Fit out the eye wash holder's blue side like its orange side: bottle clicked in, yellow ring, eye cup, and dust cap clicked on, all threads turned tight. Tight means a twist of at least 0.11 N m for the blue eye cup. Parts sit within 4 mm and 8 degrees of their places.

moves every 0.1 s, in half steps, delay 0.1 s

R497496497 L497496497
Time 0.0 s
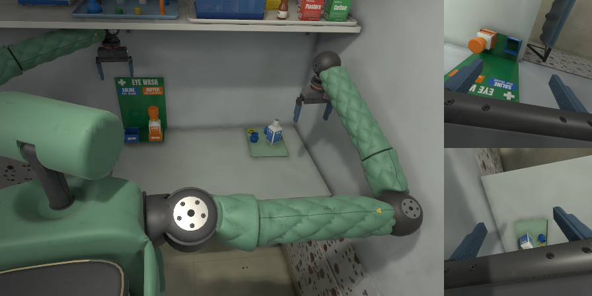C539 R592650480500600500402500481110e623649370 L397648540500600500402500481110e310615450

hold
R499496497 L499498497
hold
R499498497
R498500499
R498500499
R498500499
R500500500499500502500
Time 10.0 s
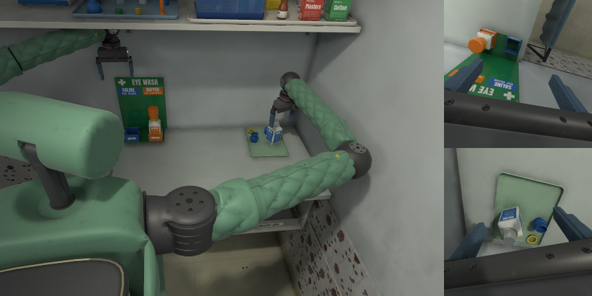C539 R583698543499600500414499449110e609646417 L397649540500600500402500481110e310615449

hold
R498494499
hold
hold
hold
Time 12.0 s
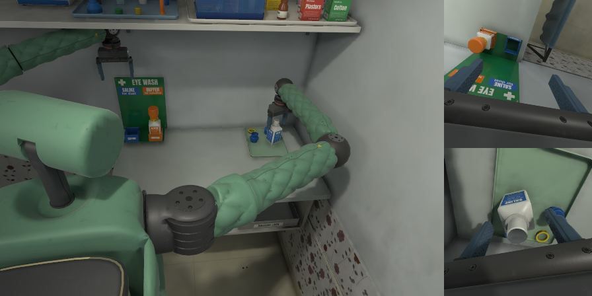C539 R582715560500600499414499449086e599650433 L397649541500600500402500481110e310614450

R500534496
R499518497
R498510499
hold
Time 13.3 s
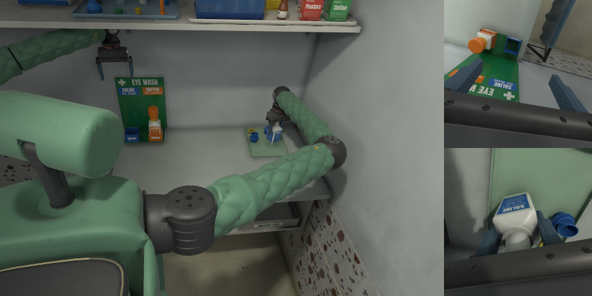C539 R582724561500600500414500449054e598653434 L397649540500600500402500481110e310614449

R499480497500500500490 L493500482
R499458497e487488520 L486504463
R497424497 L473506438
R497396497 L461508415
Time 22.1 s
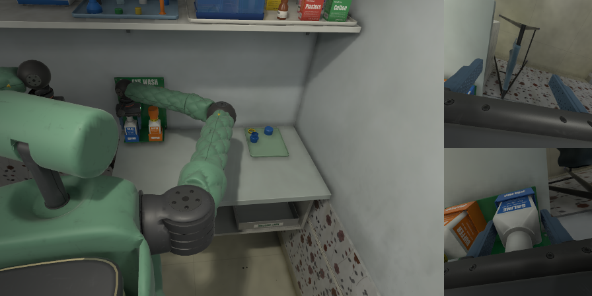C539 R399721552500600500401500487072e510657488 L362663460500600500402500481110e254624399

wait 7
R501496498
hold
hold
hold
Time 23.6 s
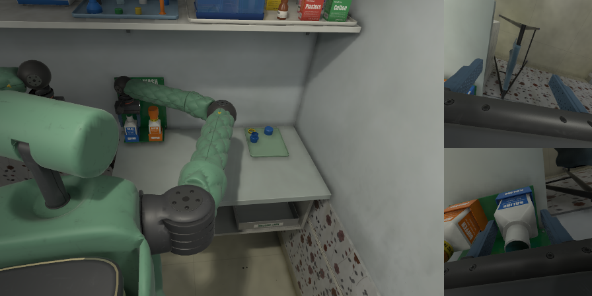C539 R399713551500600500401500487072e510653488 L362663460500600500402500481110e254624399

R505388498e485452504 Le502504505
R514394498e489460504
R533400504e507462499 Le504506506
R555416505
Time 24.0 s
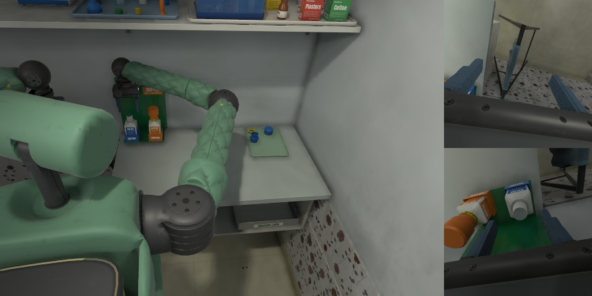C539 R402690552500600501401500487072e513641488 L362663460500600500402500481110e254623399

R583440506
R600462512500502500497
R611480512503502499500e569498483
R611494512503500499495e571502479
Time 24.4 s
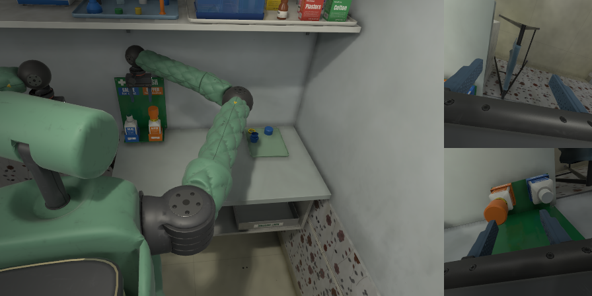C539 R422682554500600501401500488069e528638484 L363663460500600500402500481110e254623399

R612502513e566510479
R611508512500502500495e563516476 Le501512507
R610512514e562512475
R610518514500500500495
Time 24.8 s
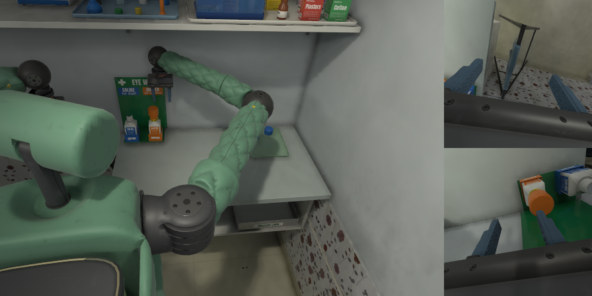C539 R446684557500600502401500488059e546639477 L362663460500600500402500481110e254624399

R609518516502500501500
R608522513502502501496
R608524513e549518474
R605526514501500498500e542512475
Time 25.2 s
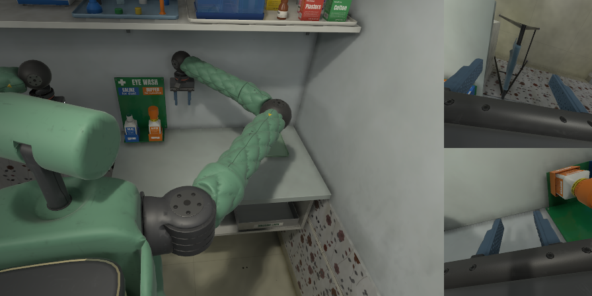C539 R469689560499600503401499489050e561642469 L363663460500600500402500481110e254624399

R605526516e537514475
R603530515e537520475
R602526517502502501500e532518477
R604528518502502501497e533514475
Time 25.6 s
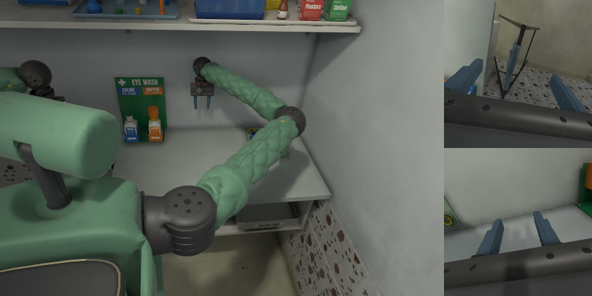C539 R489695563500600503401500489050e569644464 L363663460500600500402500481110e254624399

R602532517
R602532517503502499500
R601530519
R598532520e511514490
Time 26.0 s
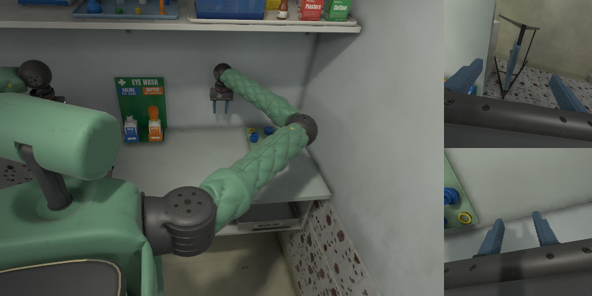C539 R512702567499600504400500490047e578647456 L363663460500600500402500481110e254624399

R602536521e508512492
R596534521503500499500e503514497
R597538523e502518496
R596538525503502499500e494522504
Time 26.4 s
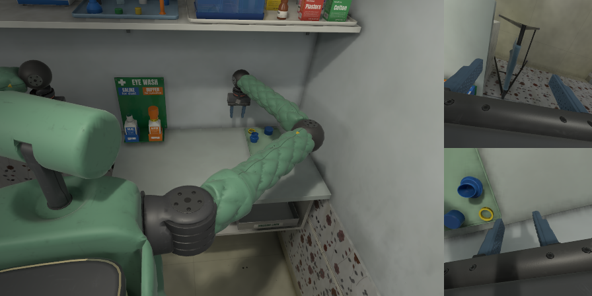C539 R537712573499600505400500490047e584650451 L363663460500600500402500481110e254624399

R590538529e485520513
R583538530
R555532524
R529522517
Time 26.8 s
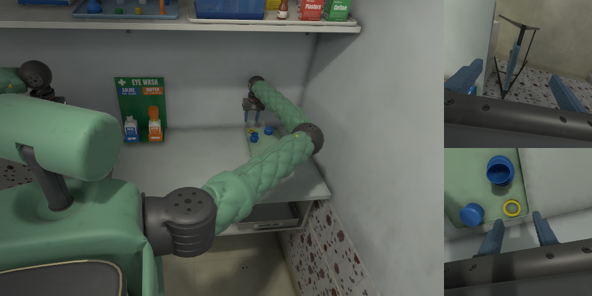C539 R553720579499600505400500491047e583653451 L363663460500600500402500481110e254625399

R509510509
R502500501
hold
hold
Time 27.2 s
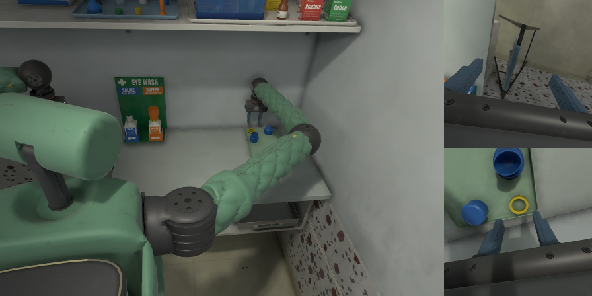C539 R556723581500600506400500491047e582654453 L363663460500600500402500481110e254624399

hold
hold
R496494498
R495494498
hold
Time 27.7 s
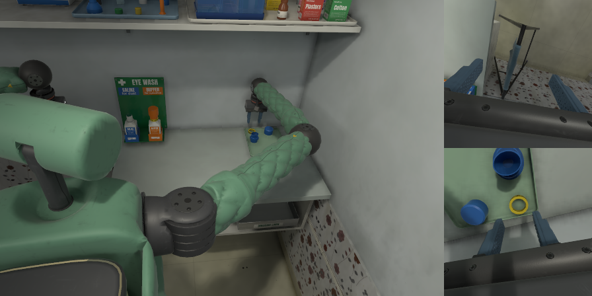C539 R556723581500600506400500491047e582654453 L363663460500600500402500481110e254624399

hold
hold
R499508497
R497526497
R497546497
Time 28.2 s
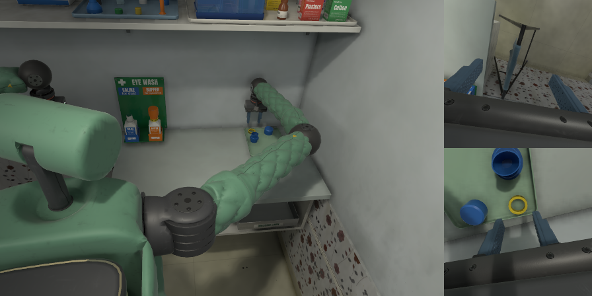C539 R555725581500600506400500491047e581655453 L363663460500600500402500481110e254624399

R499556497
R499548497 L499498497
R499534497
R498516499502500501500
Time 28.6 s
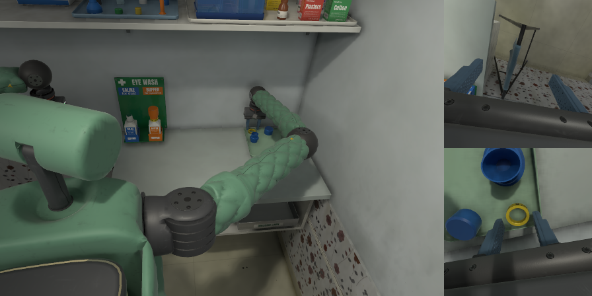C539 R555736580500600506400500491047e580660454 L363663460500600500402500481110e254624399

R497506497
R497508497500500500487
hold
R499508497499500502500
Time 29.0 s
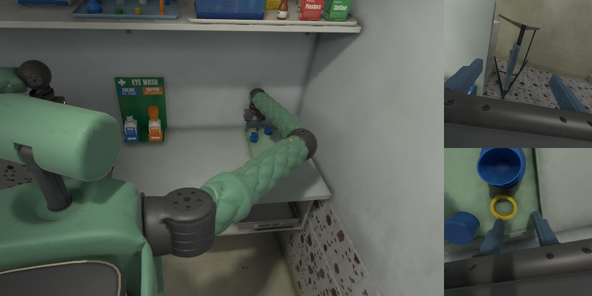C539 R556737580500600506400501491042e580660454 L363663460500600500402500481110e254624399

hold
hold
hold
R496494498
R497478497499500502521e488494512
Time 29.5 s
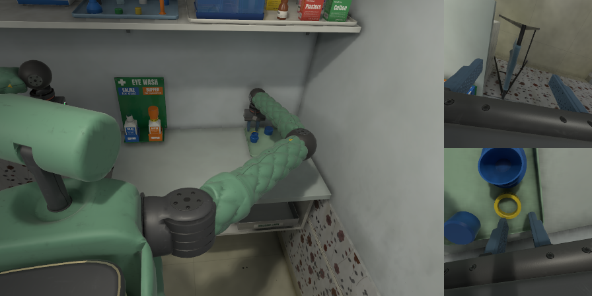C539 R556737581500600506400501491034e580660454 L363663460500600500402500481110e254624399

R502458486497500501500e496486505
R510446472494500499500e501482503
R513456466491500500500
R514474469
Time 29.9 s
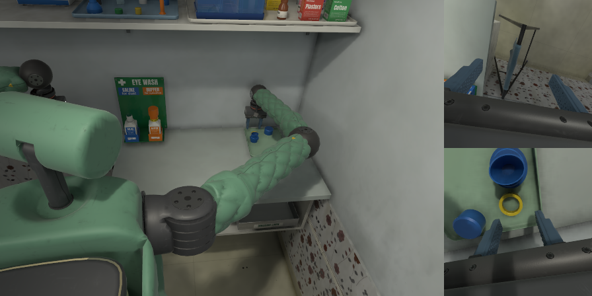C539 R557731578500600503400500491055e582656452 L363663460500600500402500481110e254624399

R507486484
R502494495498500499500
R498498499
hold
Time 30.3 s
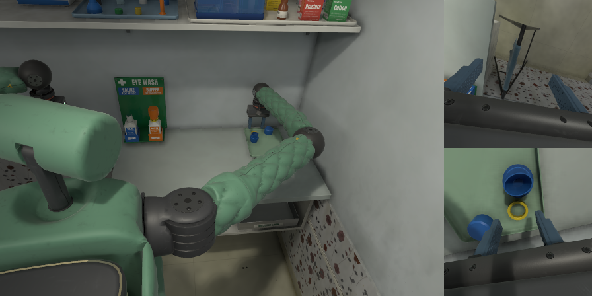C539 R559728574500600500400500491055e584655450 L363663460500600500402500481110e254624399

hold
hold
R498492495
hold
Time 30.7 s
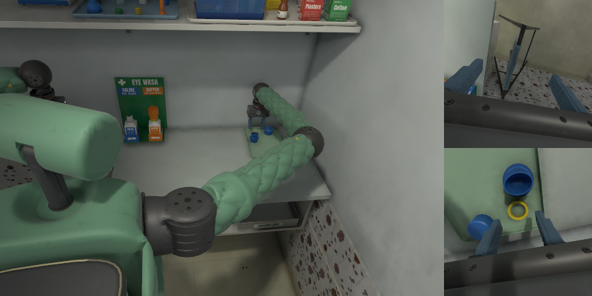C539 R559728574500600500400500491055e584655450 L363663460500600500402500481110e254624399

hold
R499496497
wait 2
R499504497
R499516497
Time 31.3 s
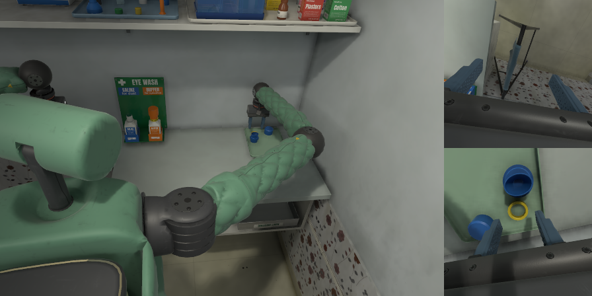C539 R559728574500600500400500491055e584656450 L363663460500600500402500481110e254624399

R499530497
R499538497
R499534497
R498522499
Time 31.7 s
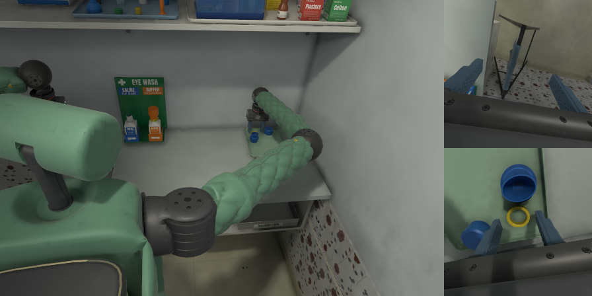C539 R559735574500600500400500491055e584658450 L363663460500600500402500481110e254624399

R498510499
R499504497
hold
hold
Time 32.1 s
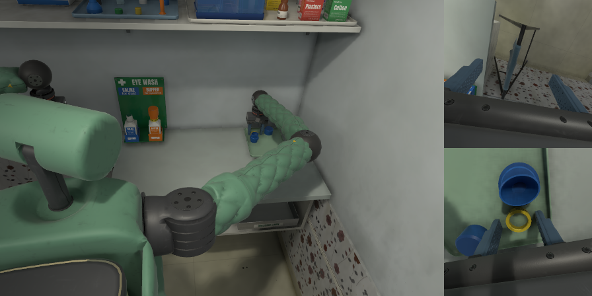C539 R559738574500600500400500491055e583660451 L363663460500600500402500481110e254624399

R497496497500500500479
hold
R499496497
hold
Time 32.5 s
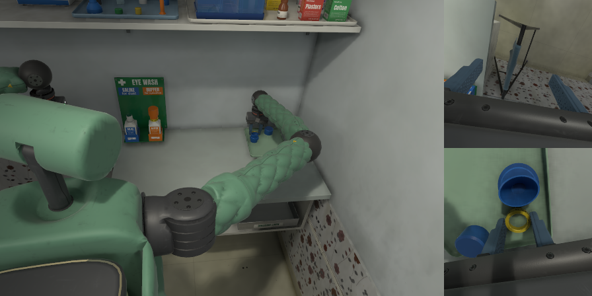C539 R559738574500600500400500491039e583660451 L363663460500600500402500481110e254624399

hold
R499496497500500500493
R499496497500500500504
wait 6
R498498499
hold
hold
hold
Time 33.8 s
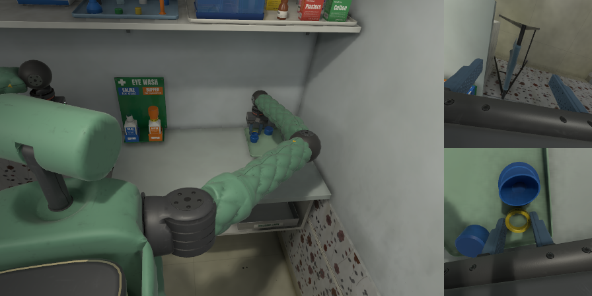C539 R559738575500600500400500491039e583660451 L363663460500600500402500481110e254624399

R497482497
R497462497
R491430496e492476508
R481408494e492468512
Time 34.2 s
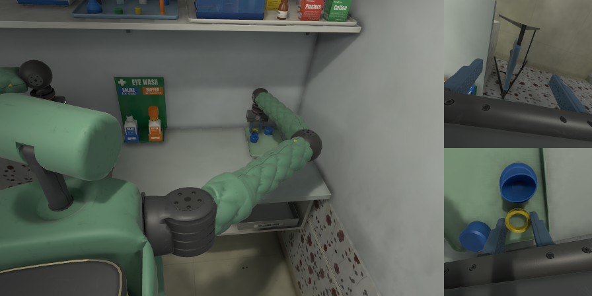C539 R558732574500600500400500491039e584657450 L363663460500600500402500481110e254624399

R458400490e489468515
R438414488
R421424487
R412440485
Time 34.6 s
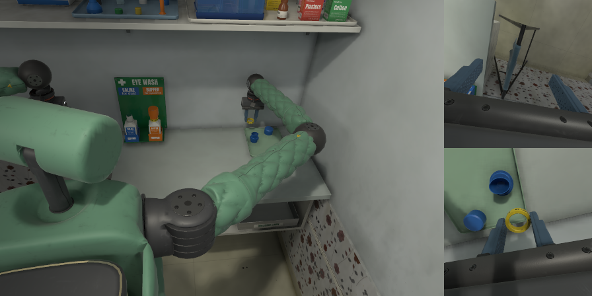C539 R548714573500600500400500491039e585651450 L363663460500600500402500481110e254625399

R406446484
R403448483e466488531
R399452481e464486532
R402456480e463486534
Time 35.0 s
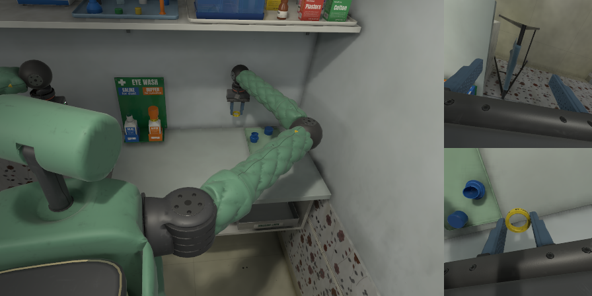C539 R525702570500600500400500491039e580647454 L363663460500600500402500481110e254624399

R397460480
R400462484
R396464482
R399466481
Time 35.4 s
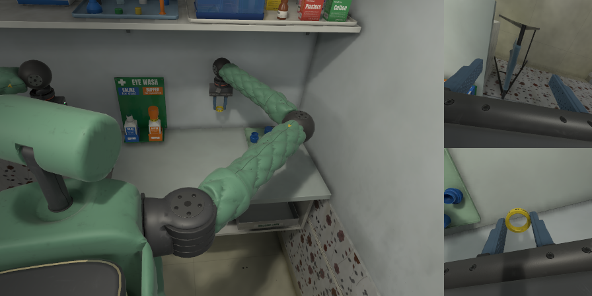C539 R503695567500600500400500491039e574645460 L363663460500600500402500481110e254625399

R397468480e445492541
R393470481e439488543
R393470481e438490540
R395474480e433494542
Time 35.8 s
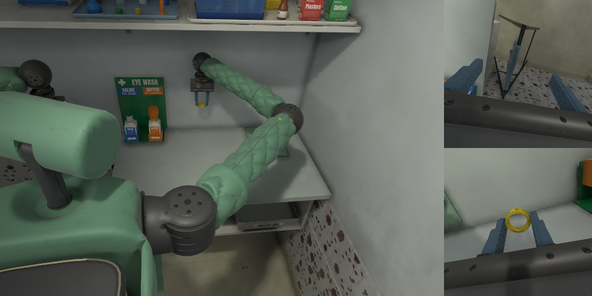C539 R483689564500600500400500491039e567642465 L363663460500600500402500481110e254624399

R396474482
R393474481
R393476481
R394482481e419494540
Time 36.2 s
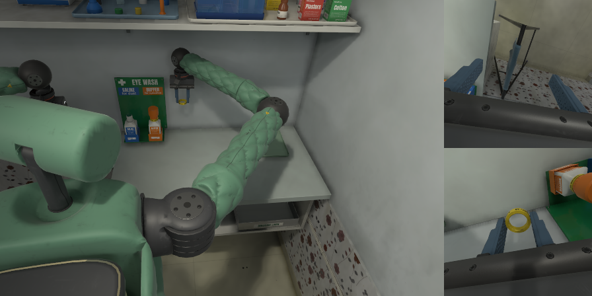C539 R460685560500600500400500491039e555641473 L363663460500600500402500481110e254625399

R394484481e418492538
R393484481e417498535
R395490480e415502532
R395494480e409500532
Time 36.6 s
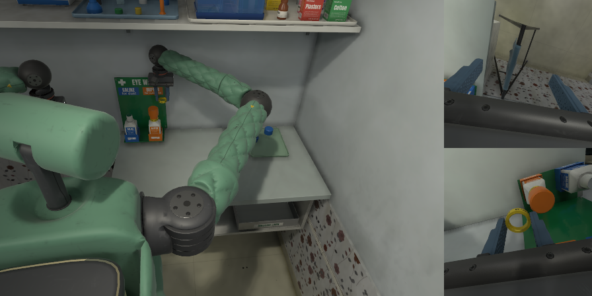C539 R434682557500600500400500491039e536638481 L363663460500600500402500481110e254624399

R394498481
R394502481
R401516482
R407528483e413516518
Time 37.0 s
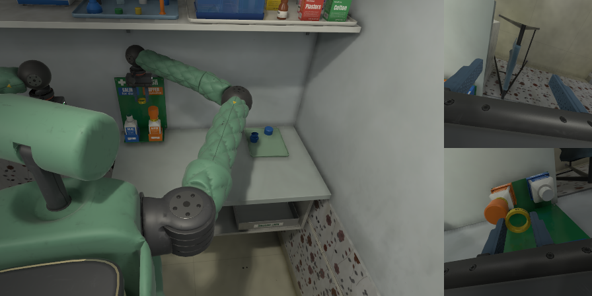C539 R411683553500600500400500491039e519639487 L362663460500600500402500481110e254624399

R428546485
R454556490
R478556495
R495540496
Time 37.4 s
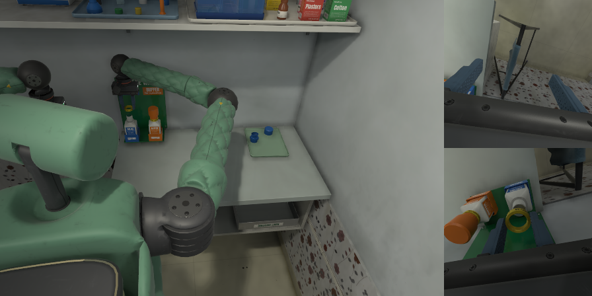C539 R399695552500600500400500491039e510644489 L362663460500600500402500481110e254624399

R503516497
R503504497
hold
hold
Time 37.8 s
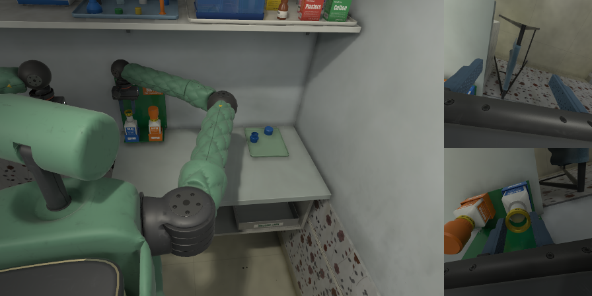C539 R399698551500600500400500491039e510645489 L362663460500600500402500481110e254624399

hold
hold
R504496500
R506496501
hold
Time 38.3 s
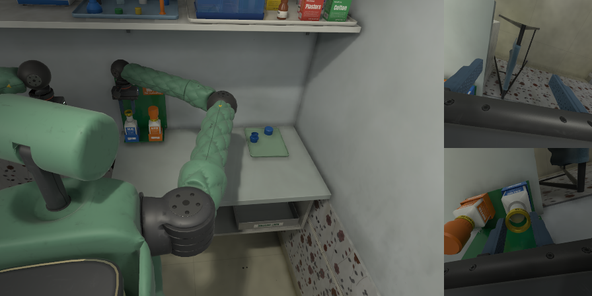C539 R399698552500600500400500491039e510645489 L362663460500600500402500481110e254624399

R505498498
hold
hold
R501504498
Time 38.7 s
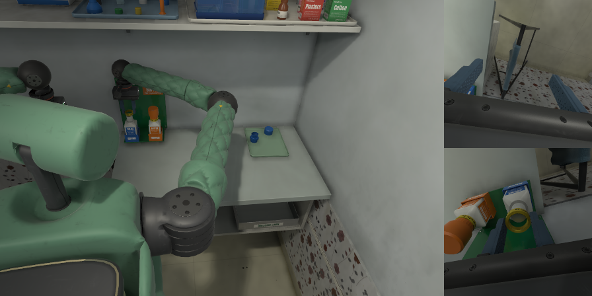C539 R399698552500600500400500491039e510646489 L362663460500600500402500481110e254624399

R500512496
R500514496
R501512498
hold
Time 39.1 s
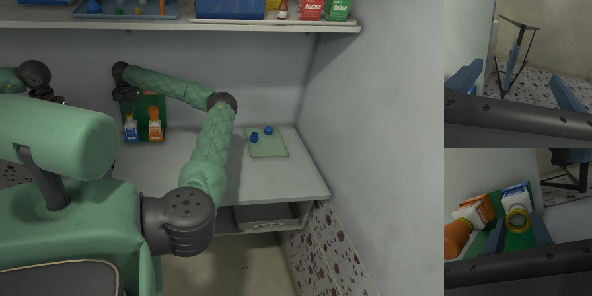C539 R399701551500600500400500491039e510647489 L362663460500600500402500481110e254624399

R503500497
hold
hold
R503496499
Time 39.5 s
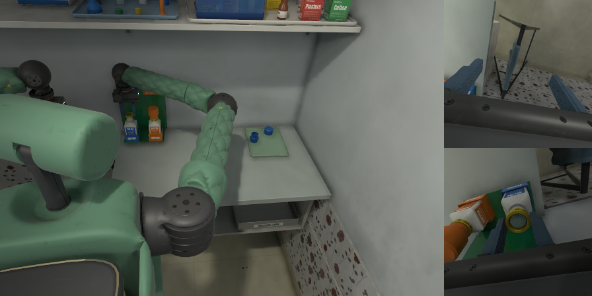C539 R399702551500600500400500491039e510648489 L362663460500600500402500481110e254624399

hold
R503500499
R501508498
R501516498
R503518499e487510501
R503518499
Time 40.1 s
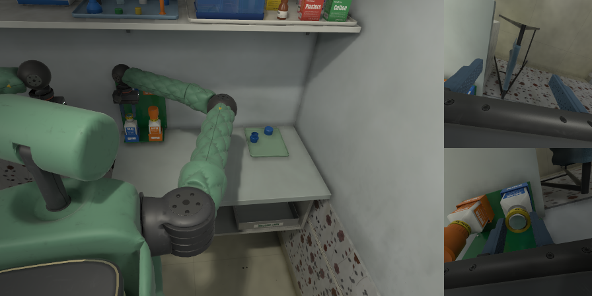C539 R399704551500600500400500491039e510649489 L362663460500600500402500481110e254624399

R503514499
R503512499
hold
hold
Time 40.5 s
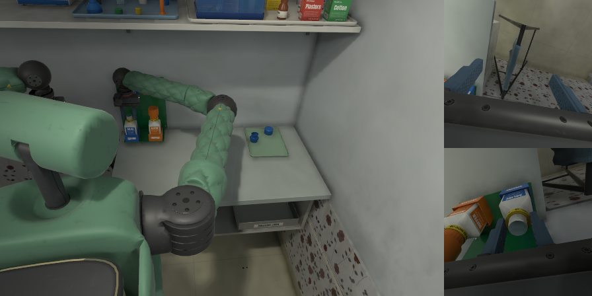C539 R399707551500600500400500491039e510649489 L362663460500600500402500481110e254624399

hold
R503498499500500500516
hold
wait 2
R502496496
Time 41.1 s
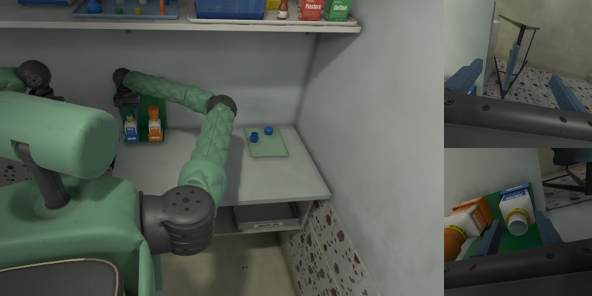C539 R399708552500600500400500491055e510650489 L362663460500600500402500481110e254624399

hold
hold
hold
hold
R503480499
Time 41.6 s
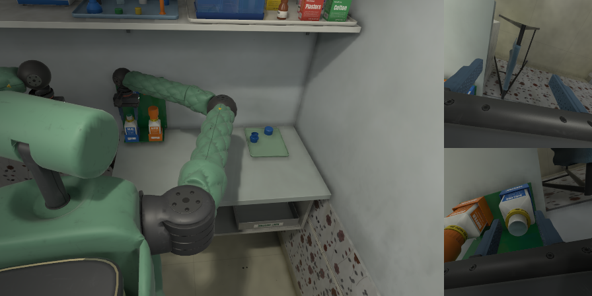C539 R399707551500600500400500491055e510650489 L362663460500600500402500481110e254624399

R503460499500498500500
R510432498502494501500
R521414498502490501500
R543412502500486500500e517464497
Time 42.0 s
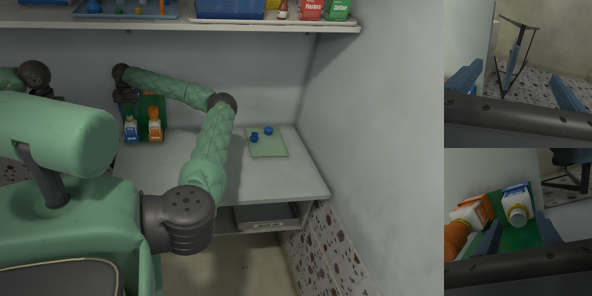C539 R400697552500600500401500488055e512644488 L362663460500600500402500481110e254624399

R565428502500480500500e534468493
R588448504500476500500e551482490
R602466506500476500503e566496484
R607482506498476499500e565504483
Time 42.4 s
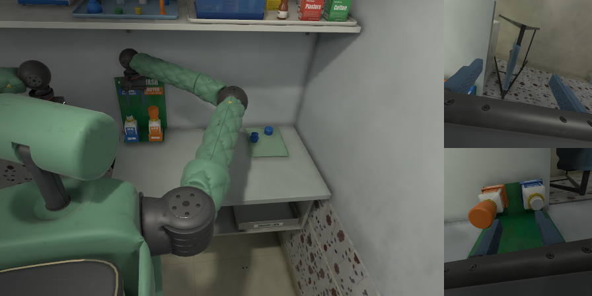C539 R415684552500600501404500473055e526638485 L363663460500600500402500481110e254624399

R607494506498476499505e566508479
R609502507500474500500e567510477
R607506506500474500503
R609510505500476500500
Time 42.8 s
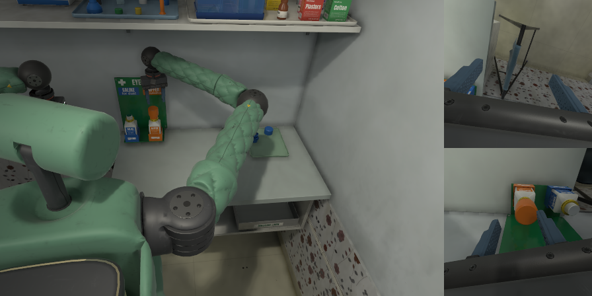C539 R438683554500600500411500455063e544639478 L363663460500600500402500481110e254624399

R605514505500476500504
R604516507500476500500e553512473
R607518506500476500500
R605520505500474500500
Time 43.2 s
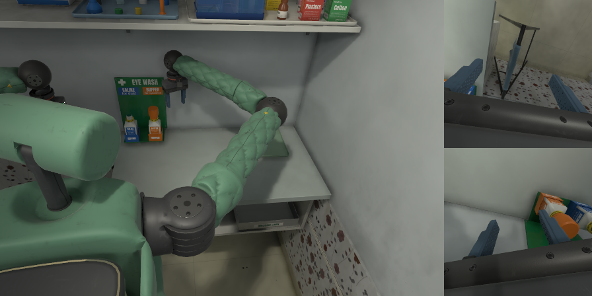C539 R458686555499600500419500441067e555641473 L363663460500600500402500481110e254624399

R605522505501474498503
R605524505501476498500e543512471
R601522505500476500500e542510470
R602524506500476500500e539514471
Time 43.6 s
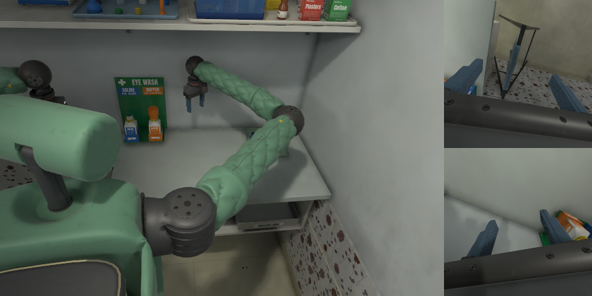C539 R482692556500600500432500427070e569644464 L363663460500600500402500481110e254625399

R599526505500476500500e534514473
R601530505500474500500
R602530506500474500500
R601528505501476498500
